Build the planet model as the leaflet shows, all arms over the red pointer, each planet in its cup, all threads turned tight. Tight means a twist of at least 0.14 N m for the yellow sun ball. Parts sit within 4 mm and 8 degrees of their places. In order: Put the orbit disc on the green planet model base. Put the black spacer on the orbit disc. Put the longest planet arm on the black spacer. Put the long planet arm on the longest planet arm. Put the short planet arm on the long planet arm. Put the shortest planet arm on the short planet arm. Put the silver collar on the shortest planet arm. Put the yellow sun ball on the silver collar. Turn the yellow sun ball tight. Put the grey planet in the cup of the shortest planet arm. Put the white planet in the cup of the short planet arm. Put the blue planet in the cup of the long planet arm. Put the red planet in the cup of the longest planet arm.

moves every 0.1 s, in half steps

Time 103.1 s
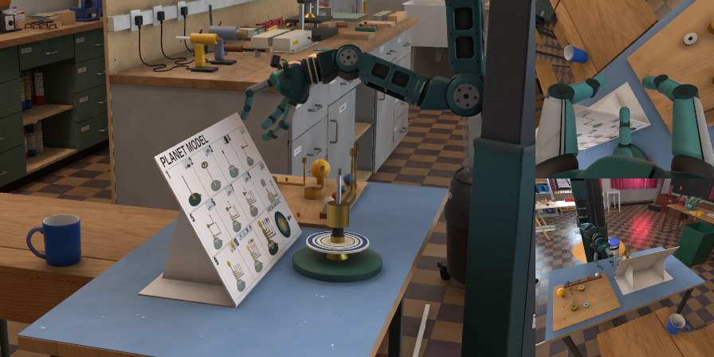C516 R498606745441580512581559509060t500461652i533519652m467519652e608583719

R488526602498528492500
R492528602498528488500
R496532601495528485500
R500534598492526481500
R504536599489524478500
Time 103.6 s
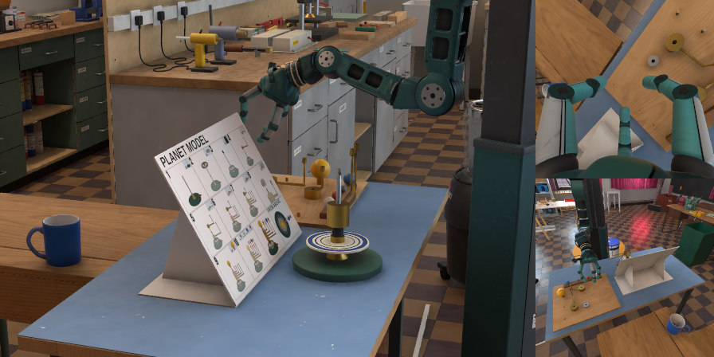C516 R497615773456587521587547485060t500461652i533519652m467519652e595584724

R507540596489524476500
R511544592487522474500
R513548585484522473500
R514554577482520473500
R512558569483516475500
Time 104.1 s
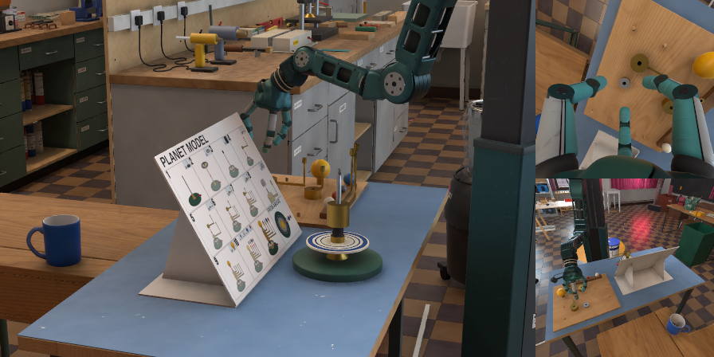C516 R500629797483598512590521462060t500461652i533519652m467519652e578580738

R511562555483512475500
R508564541483510477500
R507552523486506482500
R504536509490502490500
R502520502
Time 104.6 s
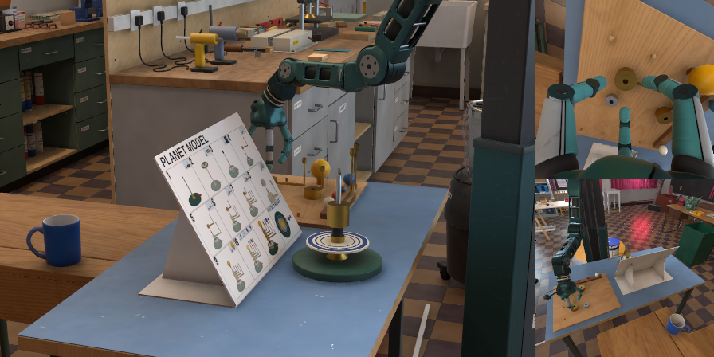C516 R502642804500600500589500455060t500461652i533519652m467519652e566573751

R500506498500500498500
R500500498
hold
R500502500
R500518500
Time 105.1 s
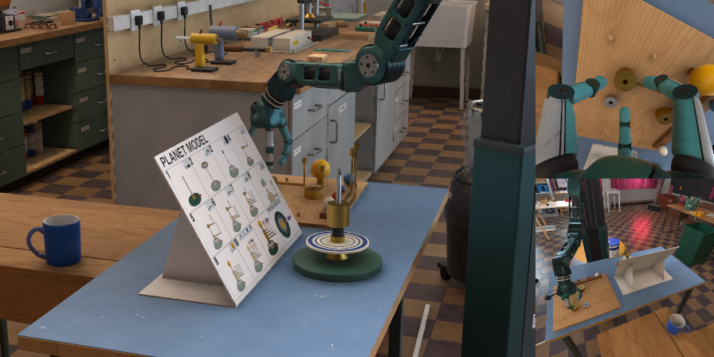C516 R502643804500600500589500455060t500461652i533519652m467519652e565572752

R500534500
R500536500
R500534500
R500532500
R500526500
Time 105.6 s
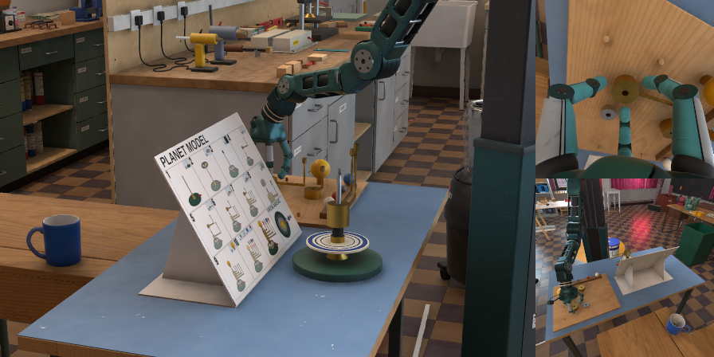C516 R502652804500600500589500455060t500461652i533519652m467519652e563570754

R500514500
hold
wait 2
Rt500503500i498499500m502499500
Rt500508500i493496500m507496500
Rt500512500i490494500m510494500
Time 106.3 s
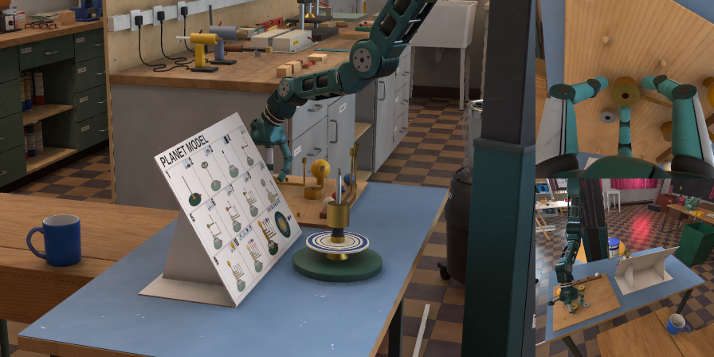C516 R502654804500600500589500455055t500464652i531518652m469518652e562570755

Rt500512500i490494500m510494500
Rt500512500i489494500m511494500
Rt500501499i497498499m502499499
Rt500504497i492495496m507496496
Rt500507496i488493494m510494494
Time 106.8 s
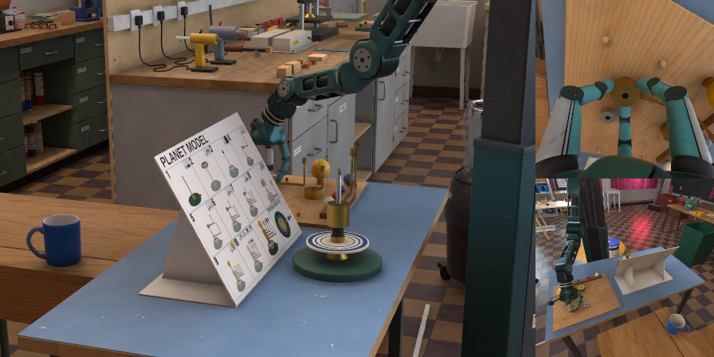C516 R503654804500600500589500455039t500473653i524514653m476514653e562570755

Ri489494494
R500490500t500507497i490494495
R500480500
R500472500
R500470500t500507497i489494495
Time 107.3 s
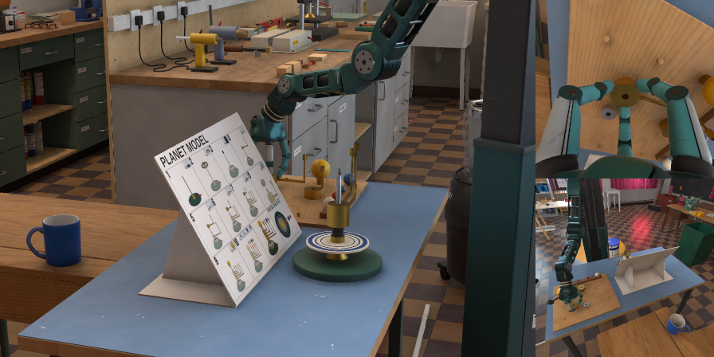C516 R502652804500600500589500455037t500474652i524514652m477513652e564571753

R500468500t500509497i487493495m512493495
R500470500t500510496i486492493m513492493
R500482500500502500500i485491493m514492493
Rt500510496
R500498500500500500500
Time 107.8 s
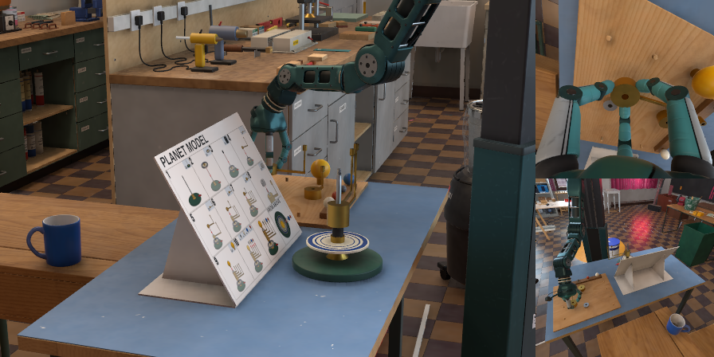C516 R503645804500600500589500454037t500474651i524514652m477513652e565572752

hold
R500494498
R500478488500496500500
R499460474500492500500
R498446449500488500500
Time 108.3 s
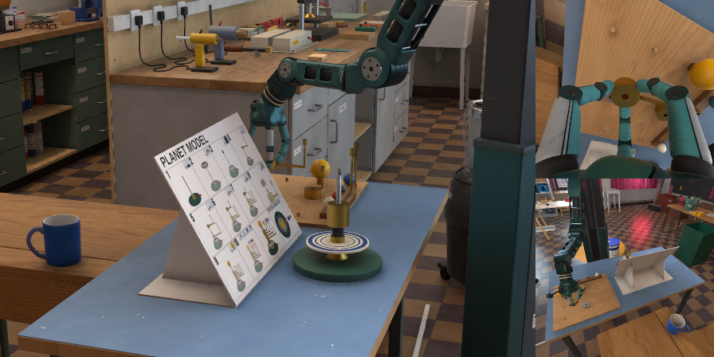C516 R502641801499600500590501457037t500474651i524514652m477513652e567574750

R500440429500484500500
R501440414500480498500
R501442406498478498500
R505448403498478498500
R507452403500476498500
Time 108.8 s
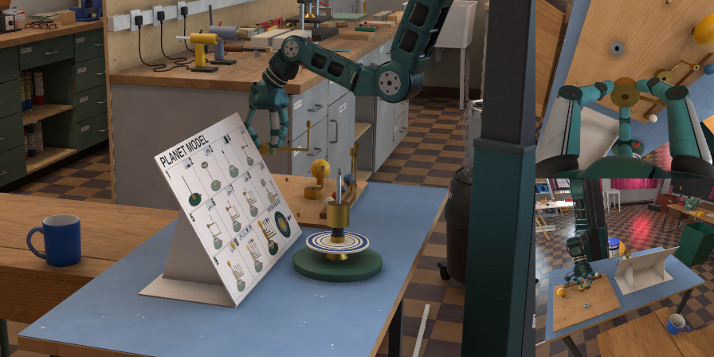C516 R503624776500600501597500477037t500474651i524514652m477513652e574579738

R508454400498474498500
R510456398498472500500
R514460397498470500500
R516462397498470498500
R518462398498468498500
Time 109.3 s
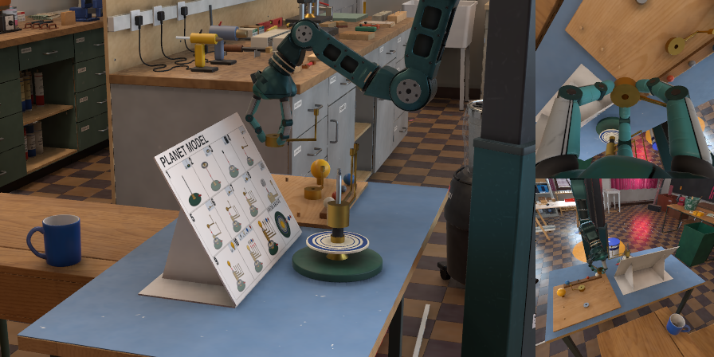C516 R507613748499600500600501504037t500474651i524514652m477513652e581582729

R520464398498466498500
R524466397500466498500
R526466397500464498500
R528468396498462498500
R529470400498462498500
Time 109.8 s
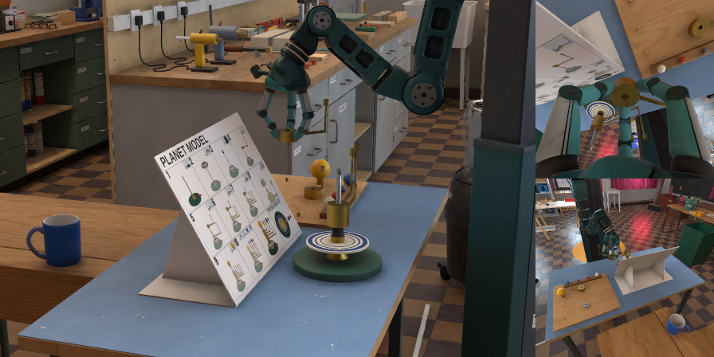C516 R514604720500600501593500537037t500474651i524514652m477513652e585583724

R531474404498462498500
R531476404498462498500
R534478407498462498500
R535478409498462498500
R537482409498462498500
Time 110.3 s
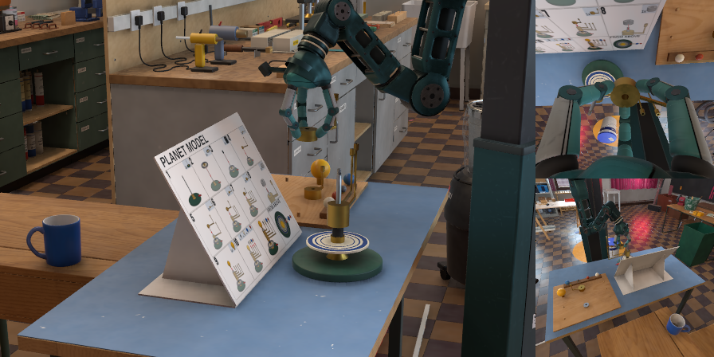C516 R524598695500600500574500567037t500474651i524514652m477513652e585583720

R537486411500462498500
R539492412500462498500
R540498414498462498500
R539510421498466500500
R535520430498470500500
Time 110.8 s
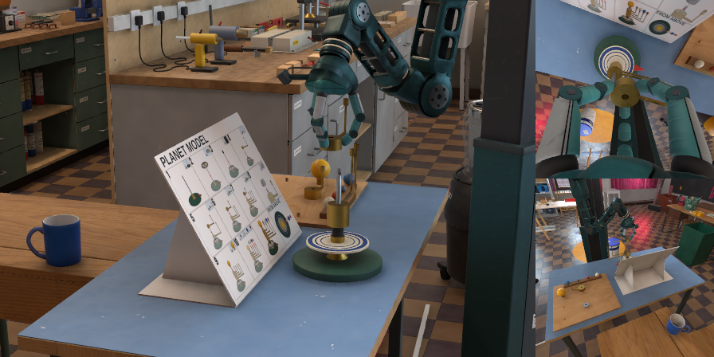C516 R534598673500600501548499588037t500474651i524514652m477513652e585583715

R525526452500478498500
R513526475500488498500
R506518491
R502506498
hold
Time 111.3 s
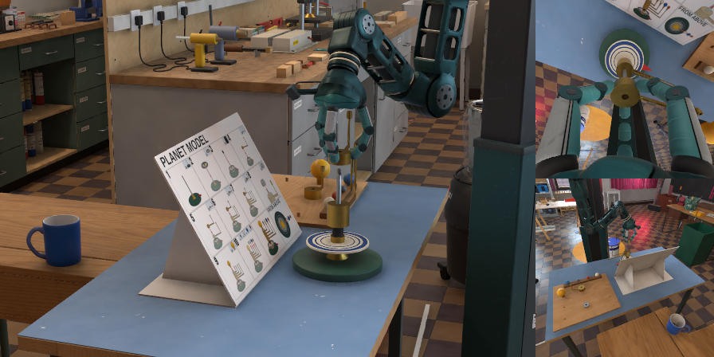C516 R537603668501600501541499591037t500474651i524514652m477513652e588583716

hold
R500504500
R500512500
R500514500
R500512500
R500510502
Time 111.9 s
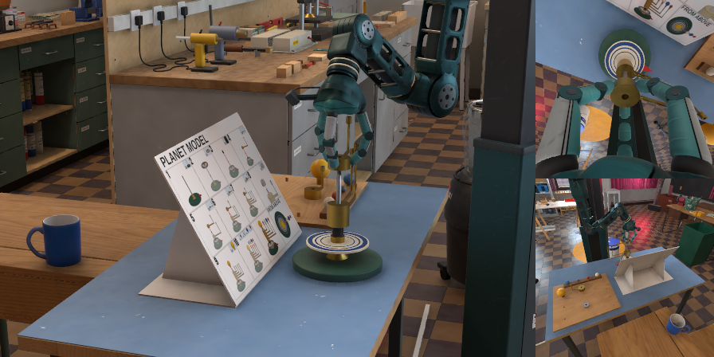C516 R537606668501600501541499591037t500474651i524514652m477513652e589583717

R500510500
hold
hold
hold
R500518500
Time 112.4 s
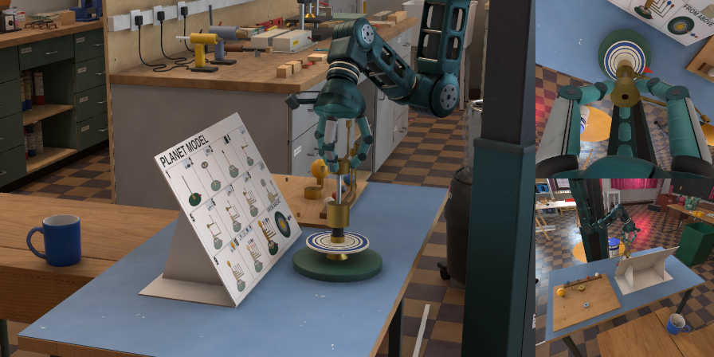C516 R537608668501600501541499591037t500474651i524514652m477513652e590583717

R500540500
R500554500
R498558498
R498548498
R498532498
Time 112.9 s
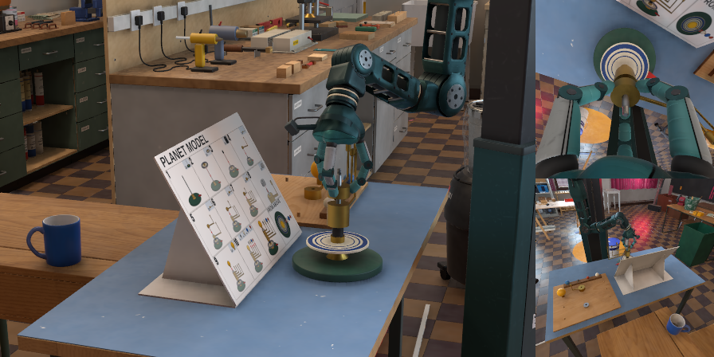C516 R537621668501600501541499591036t500474651i523514652m477513651e594584720

R498516498
hold
hold
hold
R500502498t500505498i492496497m507495497
R500502500t500499500i499500500m501500500
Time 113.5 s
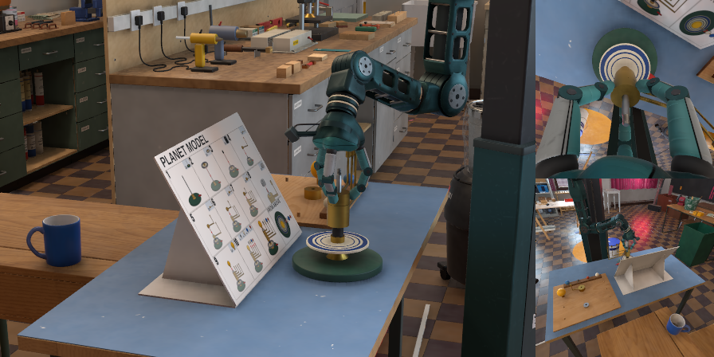C516 R537623668501600501541499591037t500474651i524514652m477514652e595584721

Ri501500500m499500500
Rt500498500i501501500m499501500
Rt500498500i502501500m499501500
R500500500t500497500i502501500m498501500
Rt500491501i507504500m492505500
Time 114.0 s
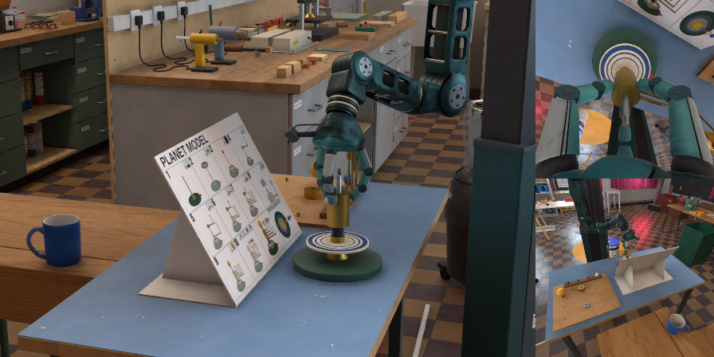C516 R537624668501600501541499591044t500470651i526515652m474515652e595584721

Rt500491501i507504500
Rt500492501i506504500
hold
R500496500t500499500
R500478500
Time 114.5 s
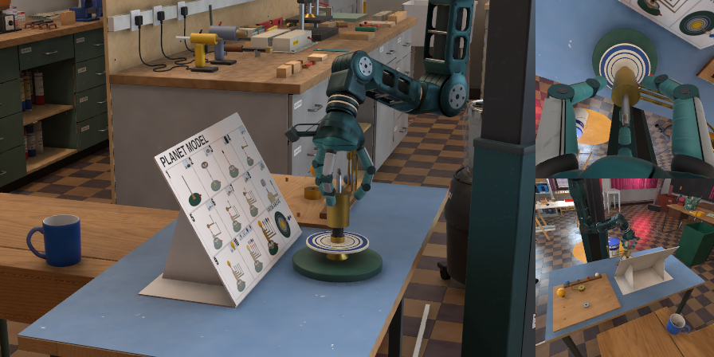C516 R537623668501600501541499591061t500462652i533519652m466519652e595584721

R500454500
R498428502498498502500
R495416507495498505500
R479426525489500515500
R462448544484502524500
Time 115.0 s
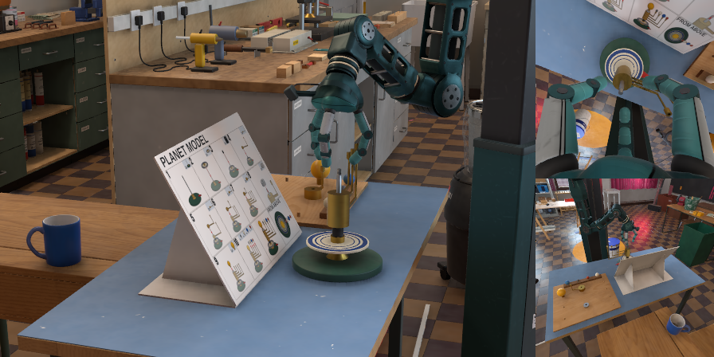C516 R533604671492600494540509591061t500462652i534519652m466519652e592584719

R451470561482504530500
R449488570484506534500
R450500577489508535500
R452506583493510536500
R455512589499512535500
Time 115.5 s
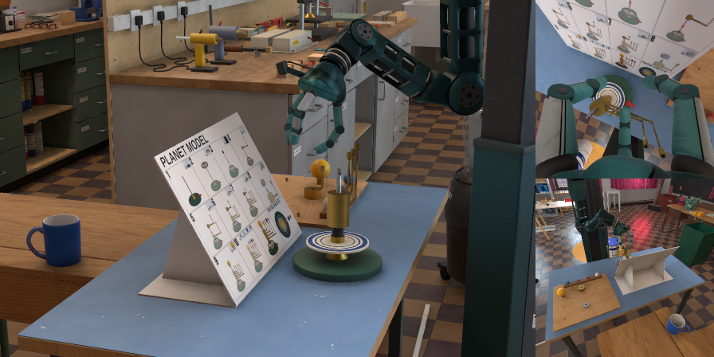C516 R520602689464592484540531587061t500462652i534519652m466519652e606583724

R460518594502512532500
R465522599508510529500
R472526602513512524500
R482528602516512517500
R488530600517512511500
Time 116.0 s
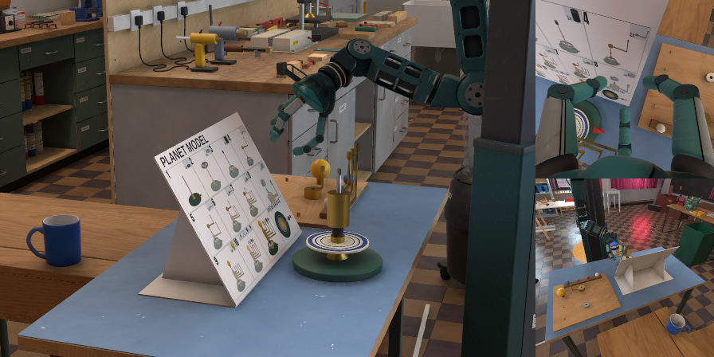C516 R511607716442581495540535585061t500462652i534519652m466519652e614582718

R496532601519512502500
R502534602517512494500
R510534600516512487500
R516536597514510481500
R523538595511510475500
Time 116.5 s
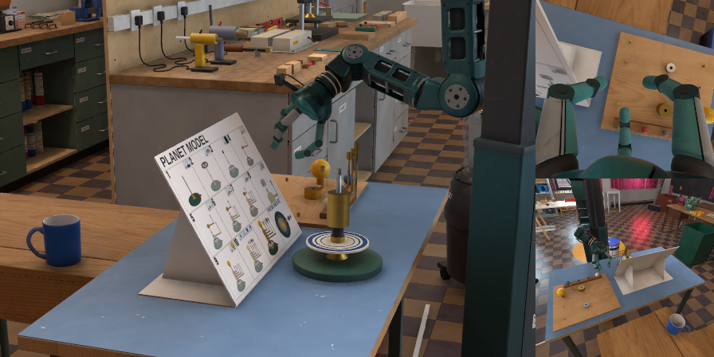C516 R513618747449585513551518584061t500462652i534519652m466519652e606583717

R529542594506508470500
R534544589499508465500
R536544585497506464500
R538546578492504463500
R539550570487504464500
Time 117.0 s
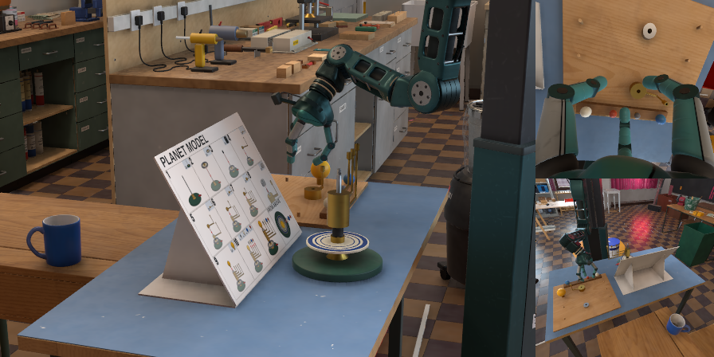C516 R523631770479597512559503581061t500462652i534519652m466519652e592584728

R536552558485502466500
R532552549484498471500
R523542532487496478500
R511530516491496486500
R505518505494498493500
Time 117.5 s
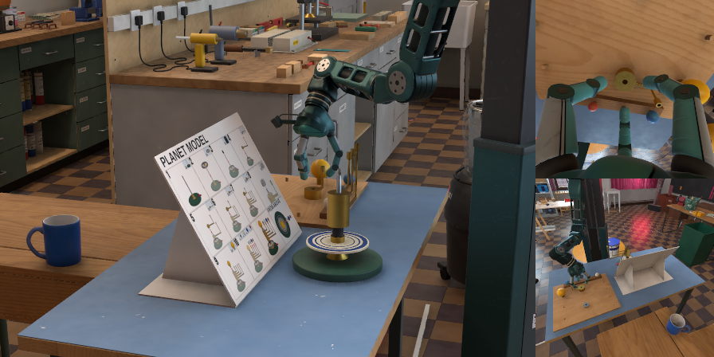C516 R530642779499600500557500582061t500462652i534519652m466519652e582580742

hold
hold
hold
R498518500
R498536500
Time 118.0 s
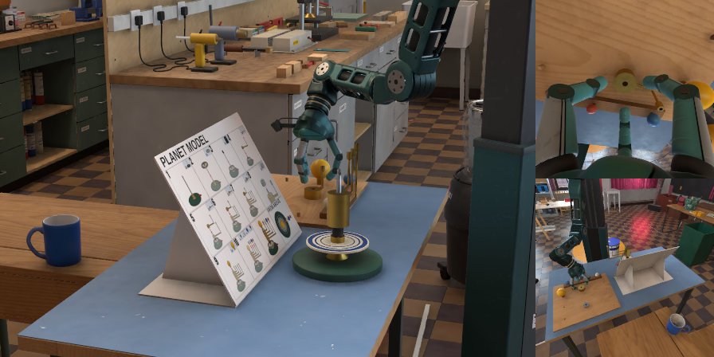C516 R530645779500600499557501582061t500462652i534519652m466519652e581580742

R500538500
R500532500502502500500
R500530500
R500526500500500500500
R500514500
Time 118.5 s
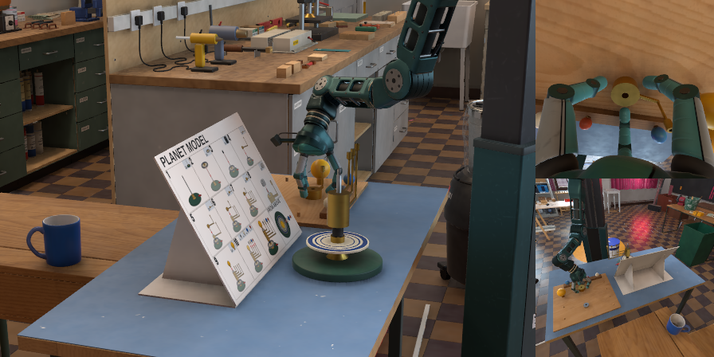C516 R530654779500600500558500582061t500462652i534519652m466519652e580580744

hold
hold
R502500500
Rt500502500i498499500m502499500
Rt500508500i493496500m507496500
Rt500512500i490494500m510494500
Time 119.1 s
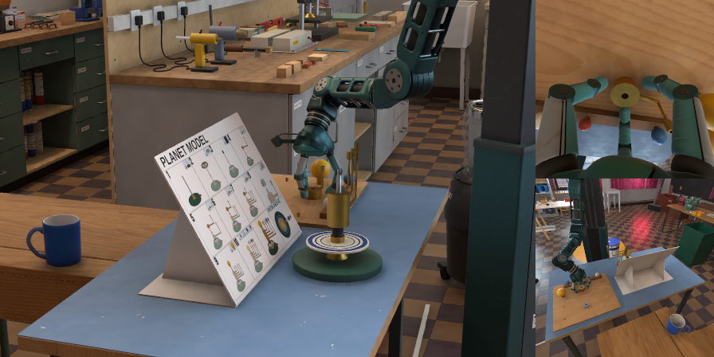C516 R530654779500600500558500582056t500464652i532518652m468518652e580580744

Rt500512500i490494500m510494500
Rt500512500i490494500m510494500
Rt500501500i498499500m501499500
Rt500504497i493496496m505497497
Rt500509495i487493493m512493494
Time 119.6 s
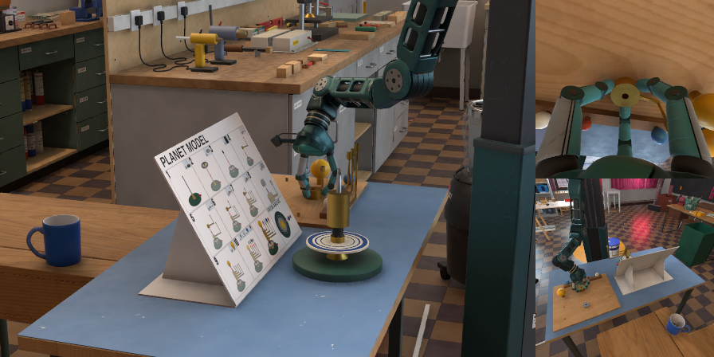C516 R530654779500600500558500582039t500473653i525514653m476514653e580580744

R500498500t500509496i489494495m510494495
R498490500
R498480500
R500472500
R500468500
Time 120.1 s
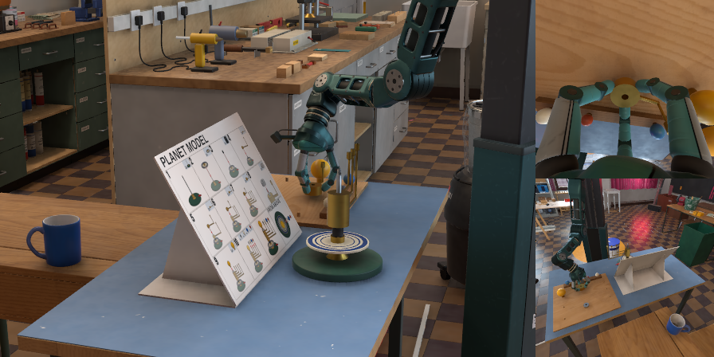C516 R530651779500600500558500582037t500474652i524514652m476514652e581580743

R500470500t500509496i488493495m511493495
R500474500t500510496i487492494m513492494
R500484500t500512495i485491493m514491493
R500492500
Rt500511496
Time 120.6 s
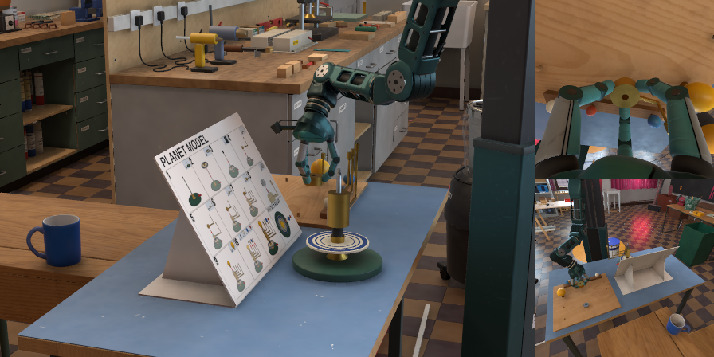C516 R530645779500600500558500582036t500474652i523514652m477513652e581580742

hold
R500496500
R498480492500504500500
R496460480500506500500
R492444459500508500500
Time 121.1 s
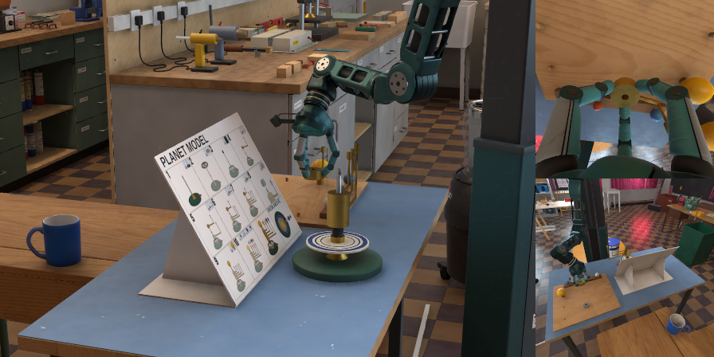C516 R529640776500600500560500580036t500474652i523513652m477513652e582581740

R490436441500508500500
R489434427
R488436421500502500500
R489442416
R490446412500498498500
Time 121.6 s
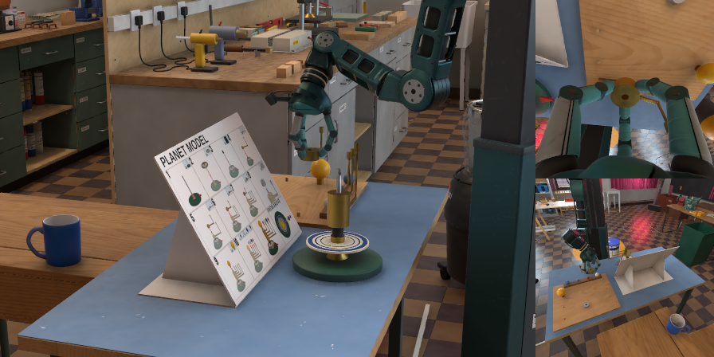C516 R526623755500600500563500578036t500474652i523513652m477513652e587583731

R494448409498496498500
R496452409498496500500
R498454409500494500500
R499456406500492500500
R501458404498490500500
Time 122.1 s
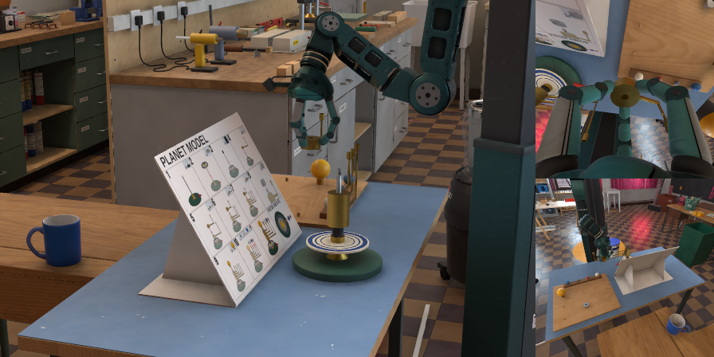C516 R526610729501600501558499581036t500474652i523513652m477513652e590584725

R503460404498490500500
R505464405498490498500
R507466405498490498500
R511468402498488500500
R513470402498488500500
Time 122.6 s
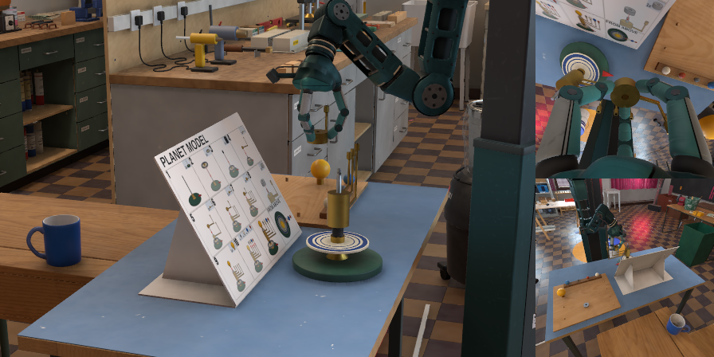C516 R529601703501600501549499587036t500474652i523513652m477513652e589584722

R515474401500490500500
R517478401500490500500
R520484400498490500500
R523492403498492500500
R524508416498494500500
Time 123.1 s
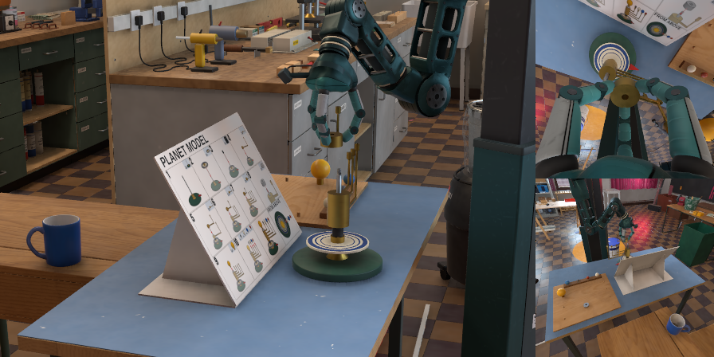C516 R534597679501600501542499591036t500474652i523513652m477513652e585583716

R519520433
R512526459500502500500
R506526478
R503516493
hold
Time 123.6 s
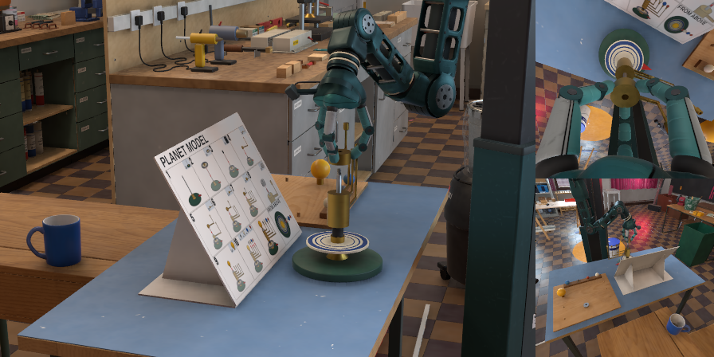C516 R537603668501600501542498591036t500474652i523513652m477513652e587583715

hold
hold
R500506500498502500500
R500512500
R500514502
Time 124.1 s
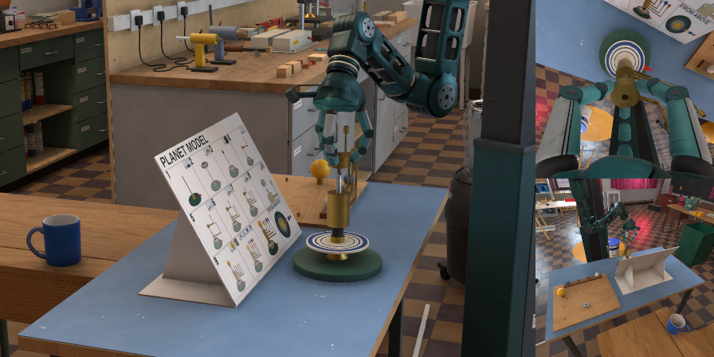C516 R537605668501600500543499590036t500474652i523513652m477513652e588583716

R500512502
R500510500
R500510500
hold
hold
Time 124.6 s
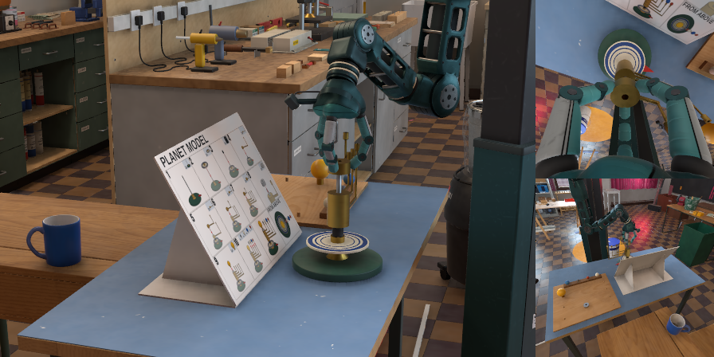C516 R537608668501600500543499590036t500474652i523513652m477513652e590583717

hold
R500512500
R500526500
R502534502
R500536500
